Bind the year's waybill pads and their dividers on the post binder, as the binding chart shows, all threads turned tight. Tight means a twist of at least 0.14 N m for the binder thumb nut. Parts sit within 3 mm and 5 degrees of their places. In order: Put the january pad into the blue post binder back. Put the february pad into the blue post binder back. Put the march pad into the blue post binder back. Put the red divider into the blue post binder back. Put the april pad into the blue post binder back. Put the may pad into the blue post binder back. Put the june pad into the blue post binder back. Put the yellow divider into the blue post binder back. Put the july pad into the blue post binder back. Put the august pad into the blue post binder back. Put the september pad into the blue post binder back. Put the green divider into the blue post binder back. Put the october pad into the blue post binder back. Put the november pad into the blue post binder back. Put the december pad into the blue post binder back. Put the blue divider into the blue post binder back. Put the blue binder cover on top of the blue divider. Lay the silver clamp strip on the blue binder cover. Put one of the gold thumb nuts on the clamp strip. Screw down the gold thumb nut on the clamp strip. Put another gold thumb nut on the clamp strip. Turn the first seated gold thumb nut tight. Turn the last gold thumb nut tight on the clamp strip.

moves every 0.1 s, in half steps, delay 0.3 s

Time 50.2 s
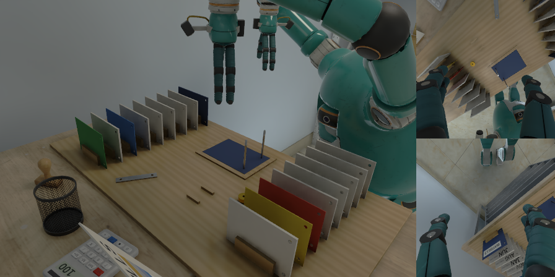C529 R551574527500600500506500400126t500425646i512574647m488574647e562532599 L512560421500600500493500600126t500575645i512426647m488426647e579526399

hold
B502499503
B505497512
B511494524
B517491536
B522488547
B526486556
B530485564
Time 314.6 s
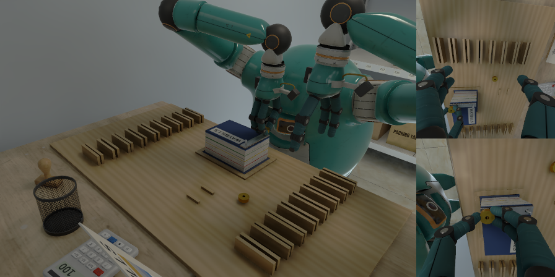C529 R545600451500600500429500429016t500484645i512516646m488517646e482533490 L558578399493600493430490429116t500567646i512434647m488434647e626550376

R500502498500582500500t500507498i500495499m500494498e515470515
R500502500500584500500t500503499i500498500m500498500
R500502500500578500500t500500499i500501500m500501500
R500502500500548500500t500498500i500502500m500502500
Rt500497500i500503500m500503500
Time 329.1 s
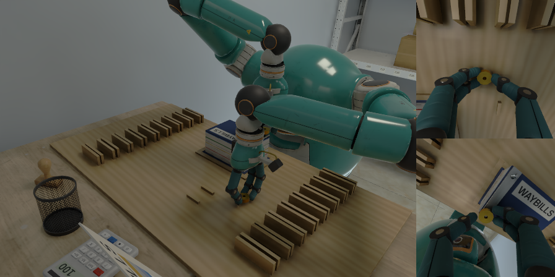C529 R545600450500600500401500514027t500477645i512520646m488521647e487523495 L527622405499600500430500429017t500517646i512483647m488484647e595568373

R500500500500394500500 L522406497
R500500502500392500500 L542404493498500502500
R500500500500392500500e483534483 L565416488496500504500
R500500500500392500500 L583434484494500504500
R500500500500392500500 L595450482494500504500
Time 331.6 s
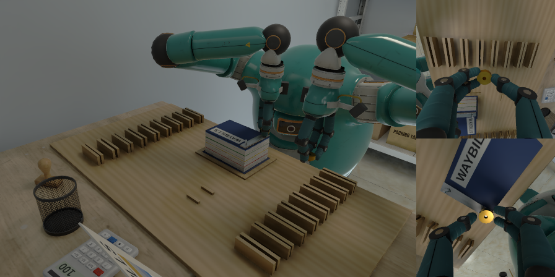C529 R544600450500600500495500600030t500476645i512522646m488523647e477556479 L559588399493600493430490429016t500517645i512483647m488484647e629553376

R500502500500408500500t500505500m500494500e501526488
R500500500500450500500t500505500i500496500m500495500
Rt500501500i500496500m500501500
Rt500500499m500501500
Rt500500499i500496500
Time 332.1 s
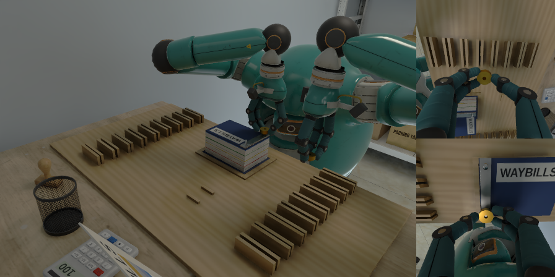C529 R545600450500600500423500563021t500480646i512518646m488517647e477560477 L559588399493600493430490429016t500517645i512483647m488484647e629553376

R500500500500516500500t500504499i500500499m500497499
R500500500500558500500t500507498i500498499m500495498
R500500500500594500500t500508498i500498499m500494498
R500500500500606500500i500496499e495468516
R500500500500608500500
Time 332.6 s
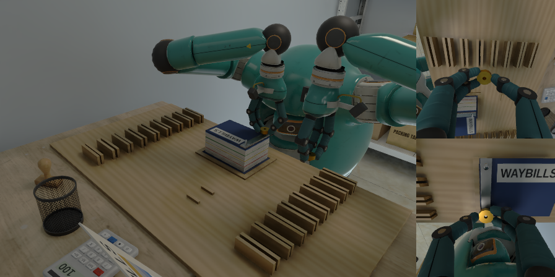C529 R545600450500600500436500577019t500481645i512516646m488517646e477559478 L558588399493600493430490429016t500517645i512483647m488484647e629553376

R500500502500608500500t500507498m500495499e499462518
R500500502500608500500i500495499m500494499
R500500500500608500500t500508497i500494498m500494498
R500500500500608500500e503464518
R500500500500610500500i500495498
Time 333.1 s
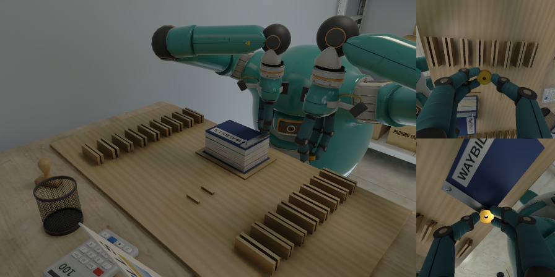C529 R544600450500600500532500595017t500482645i512516646m488516646e477550482 L558588399493600493430490429016t500517645i512483647m488484647e629553376

R502500500500610500500
R502500500500608500500e507464518
R502500500500608500500
R502500500500608500500
R502500500500608500500e509464519
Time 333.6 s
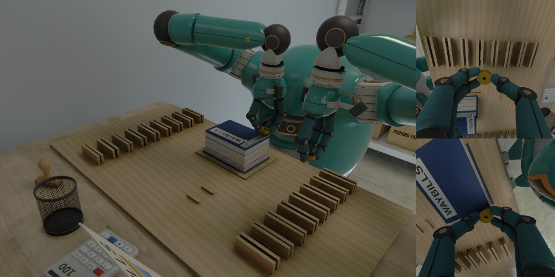C529 R544600450500600500598500521017t500482645i512515646m488516646e479540486 L558588399493600493430490429016t500517645i512483647m488484647e629553376

R502500500500608500500
R502500500500608500500e517462519
R500500498500608500500
R500500498500608500500e507484510
R500500500500608500500e500498502
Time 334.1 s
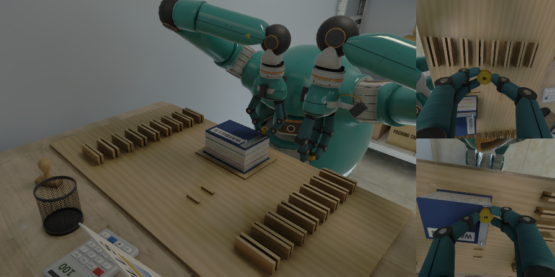C529 R544600451500600501569500428017t500481645i512515646m488516646e483531491 L558588399493600493430490429016t500517645i512483647m488484647e629553376

R500500500500608500500e502496502
R500500498500608500500e500500500
R500500498500608500500e502498502
R500500500500608500500e502498500
R500500500500610502500e498504496
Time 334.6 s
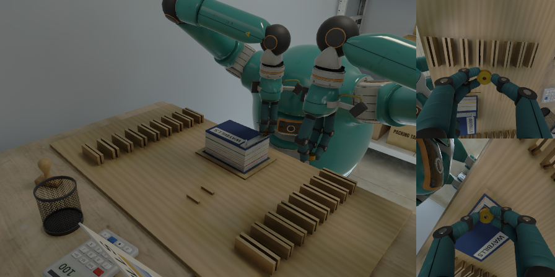C529 R545600450501600501474501403017t500482645i512515646m488516646e484528492 L559588399493600493430490429016t500517645i512483647m488484647e629553376

R500502500500610500500e500500500
R500500500500608500500t500505498i500497499m500497499e500498502
R500500500500608500500t500501500i500499500m500499500
R500502500500592500500t500499500i500501500m500501500
R500500500500550500500t500497500i500503500m500502500
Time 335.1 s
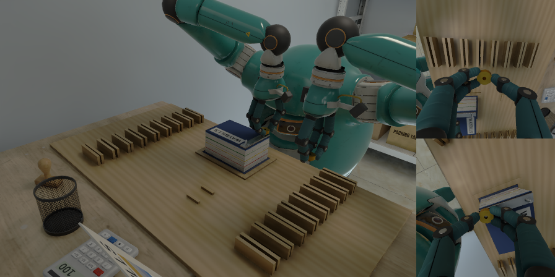C529 R545600450501600500404501472017t500482645i512515646m488516646e484528492 L559588399493600493430490429016t500517645i512483647m488484647e629553376

Rt500496500i500504500m500504500
Ri500504500
Rm500503500
R500500500500482500500i500503500m500503500
R500500500500440500500t500499500
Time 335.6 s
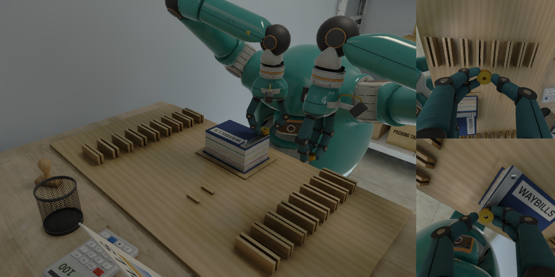C529 R545601450501600500401501515025t500477645i512519646m488520646e486525494 L558588399493600493430490429016t500517645i512483647m488484647e629553376

R500500500500406500500
R498500500500394500500i500502501e483534483
R500500500500392500500
R500500502500392500500 Li500506499m500508497
R500500502500392500500
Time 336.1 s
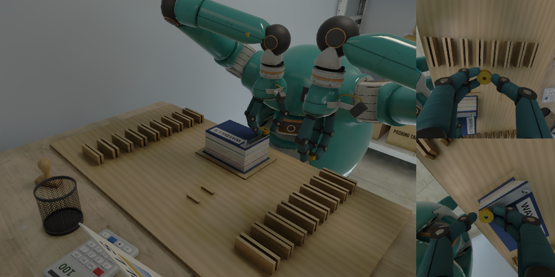C529 R545600450501600500410501456029t500476645i512522646m488522646e482531491 L558588399493600493430490429016t500517645i512483647m488484647e629553376

R498500500498392500500e489534485
R500500500500392500500
R500500500500392500500
R500500498500392500500e493532484
R500502500500392500500
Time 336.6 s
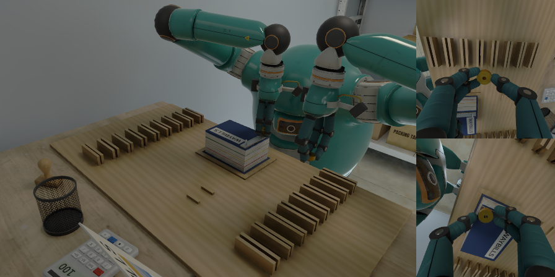C529 R544600451500600500492500400030t500476645i512523647m488522646e479541486 L558588399493600493430490429016t500517645i512482647m488484647e629553376

R500500500500392500500
R500500500500392500500
R500500500500392500500e499530486
R500502500500392500500
R500500500498392500500
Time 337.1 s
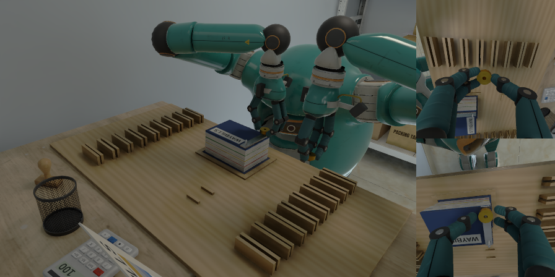C529 R545600450501600500581500441030t500476645i512523647m488522646e477551481 L558588399493600493430490429016t500517645i512482647m488484647e629553376

R500500500498392500500e502508496
R500500500500392502500e502500498
R500500500500392502500e502500498
R500500498500392500500e500498500
R500500500500392500500e498492504
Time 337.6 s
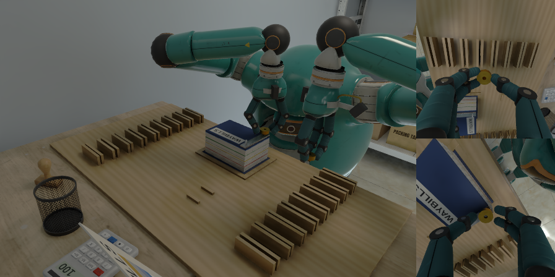C529 R544600450500600500592500538030t500476645i512523647m488522646e477557479 L558588399493600493430490429016t500517645i512482647m488484647e628553376

R500500500500392500500e500500500
R500500500500392500500e498508498
R502500500500392500500e502496500
R502500500500392500500e500498500
R500500500500392500500t500505500i500495500m500496500e500496502
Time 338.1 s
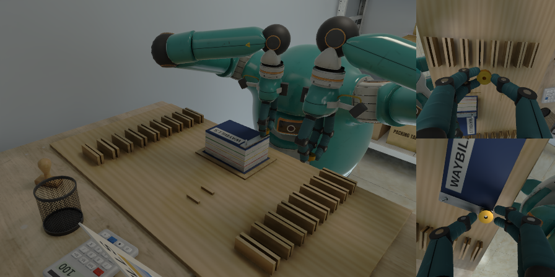C529 R544600450500600500515500599030t500476645i512523647m488522646e477557479 L559588399493600493430490429016t500517645i512482647m488484647e629553376

R500500500500392500500
R500498500500408500500t500505500i500494500m500496500e499520492
R500500500500450500500t500505500i500494500m500496500
Rt500501500i500494500m500496500
Ri500494500m500501500
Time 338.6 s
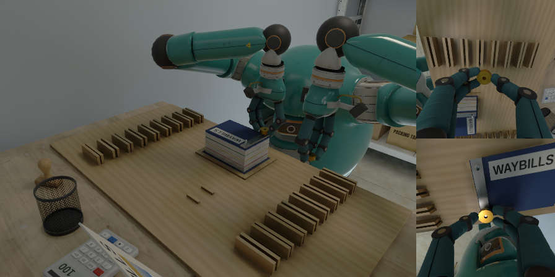C529 R545600450500600500426500568022t500480646i512519647m488519646e477558478 L559588399493600493430490429016t500517645i512482647m488484647e629553376

Rt500503499i500498499m500499500 Lt500492497i500507497
Rt500507498i500497498m500497499
R500500500500502500500t500508498m500496499
R500500500500536500500t500506498m500497499
R500500500500580500500t500507498i500496499e497474512
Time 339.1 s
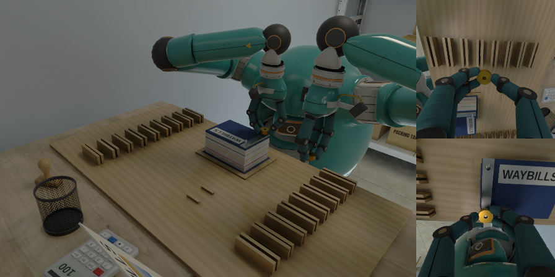C529 R545600450500600500423500563019t500480646i512515647m488518647e477559478 L558588399493600493430490429016t500517645i512483647m488484647e628553376

R500500502500602500500m500496499
R500500502500608500500i500495499
R500500500500608500500t500507497i500495498m500495498e497466518
R500500500500608500500t500508497i500494498
R500500502500608500500e503464518
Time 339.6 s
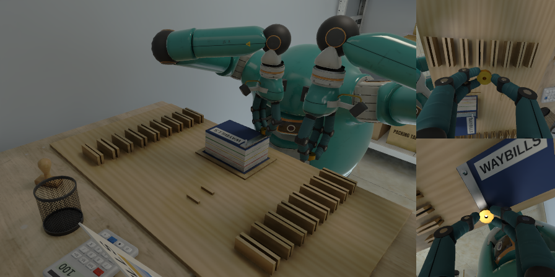C529 R545601450500600500482500598018t500482646i512515647m488517646e477553480 L558588399493600493430490429016t500517645i512483647m488484647e629553376

R500500502500608500500t500509497m500495499
R502500500500608500500i500494498e507464516
R502500500500608500500
R502500500500608500500e509464517
R502500500500608500500
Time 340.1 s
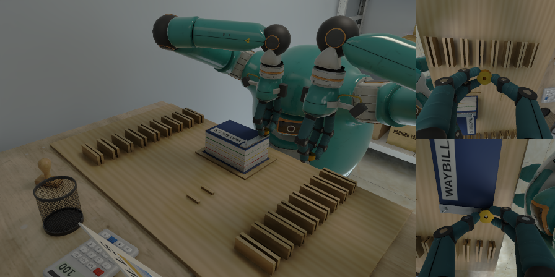C529 R544601450500600500574500567017t500482646i512515647m488517646e478543485 L558588399493600493430490429016t500517645i512483647m488484647e629553376

R502500500500608500500e511462519
R502500500500608498500
R502500500500608500500
R502500500500608500500e519464517
R502500498500608500500e513474513
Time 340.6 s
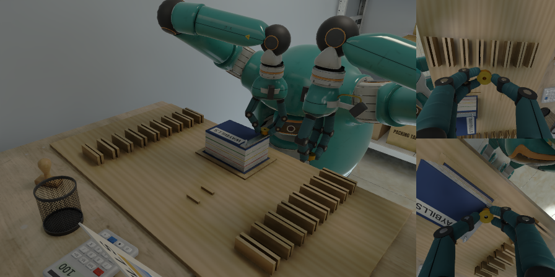C529 R544601451500600500596500471017t500482646i512515647m488517646e481533490 L558588399493600493430490429016t500517645i512483647m488484647e629553376

R500500498500608500500e506488506
R500502498500608500500e500500500
R500502498500608500500e496508496
R500500498500608500500e500502500
R500500498500608500500e500500500
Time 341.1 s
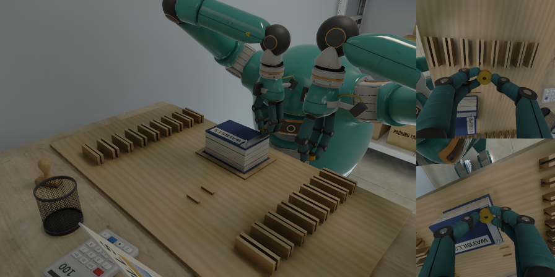C529 R545601451500600500525500403017t500482646i512515647m488517646e484528492 L559588399493600493430490429016t500517645i512483647m488484647e629553376

R500502500500608500500e500500500
R500502500500608500500e502496502
R500500500500610502500e502500498
R500500500500610502500
R498502500500608500500e500498502
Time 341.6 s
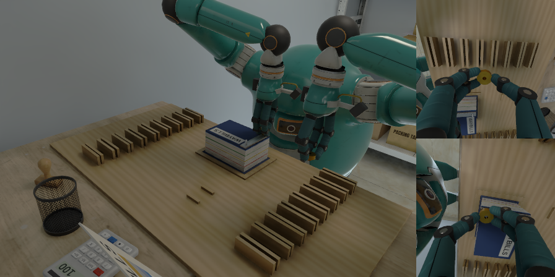C529 R545601450501600500431501428017t500482646i512515647m488517646e484528492 L559588399493600493430490429016t500517645i512483647m488484647e629553376

R498502500500604500500t500508497i500495498
R498502500500572500500t500503499i500498499m500498499
R500500500500530500500t500499500i500501500m500501500
Rt500498500i500502500m500502500
Rt500497500i500503500m500503500
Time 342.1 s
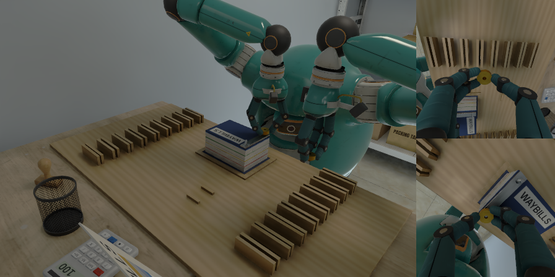C529 R545601450500600500401500511017t500482646i512515646m488517646e486526493 L559588399493600493430490429016t500517645i512483647m488484647e629553376

Rt500496500i500504500m500504500
Rt500496500i500507500m500505500
Ri500505500m500503500
R500500500500496500500t500499500
R500500500500460500500
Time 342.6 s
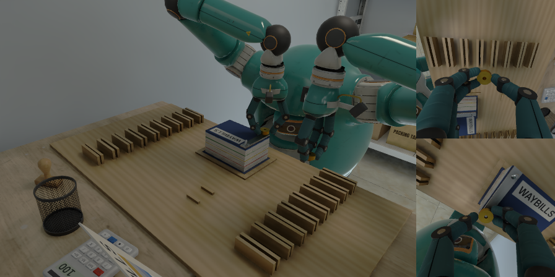C529 R545601450500600500401500514027t500477646i512520647m488521647e486526493 L559588399493600493430490429016t500517645i512483647m488484647e629553376

R500500500500416500500
R500500500500396500500
R500500500500392500500e481536483
R500500500500392500500
R500500500500392500500
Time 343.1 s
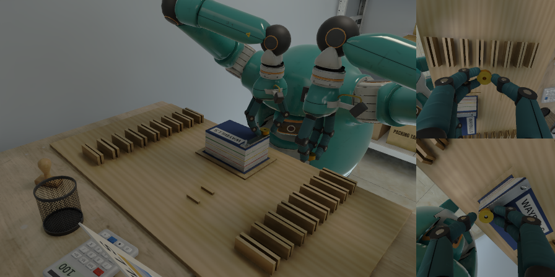C529 R545601450500600500407500463030t500476646i512523647m488523647e482531491 L558588399493600493430490429016t500517645i512483647m488484647e629553376

R498500500500392500500e491534483
R498500500500392500500
R500500500500392500500
R500502500500392500500e493534484
R500502500500392500500
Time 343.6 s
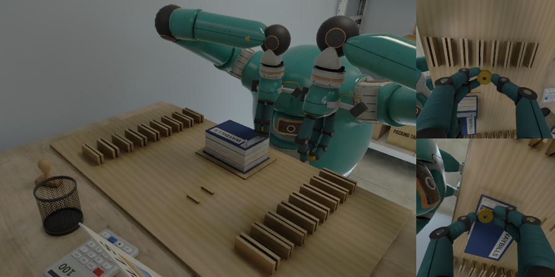C529 R544601450500600500484500401030t500476646i512523647m488523647e479541486 L558588399493600493430490429016t500517645i512483647m488484647e629553376

R500500500500392500500
R500500500500392500500
R500500500500392500500e501526486
R500500500500392500500
R500500500500392500500t500504500i500497500m500497500
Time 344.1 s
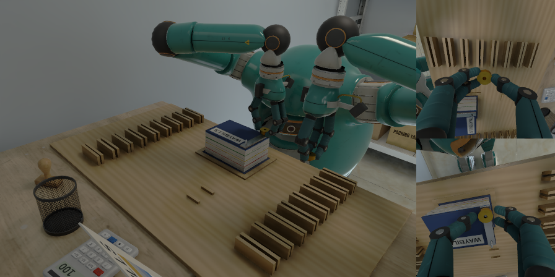C529 R544601450501600500576500435030t500476646i512523647m488523647e477551481 L559588399493600493430490429016t500517645i512483647m488484647e629553376

R500502500500392500500t500506500i500495500m500495500e501522490
R500500500498396500500t500506500i500495500e500500500
R500498500498432500500t500503500i500495500m500495500
Rt500500499i500495500m500495500
Ri500499500m500495500
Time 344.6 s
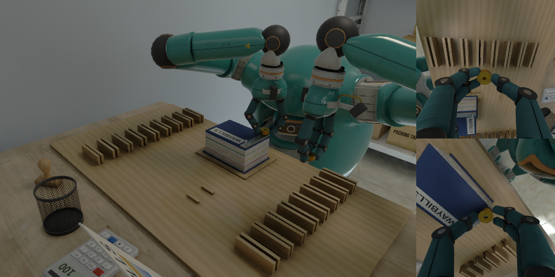C529 R544601450501600500595499530022t500480646i512519647m488519647e477557479 L558588399493600493430490429016t500517645i512483647m488484647e629553376

Rt500503499i500499500m500499500
R500502500500502500500t500508498i500497499m500498499
R500502500500520500500t500514496i500491497m500494497
R500500500500542500500t500519493i500486495m500488495
R500500500500552500500t500520492i500485494m500486494
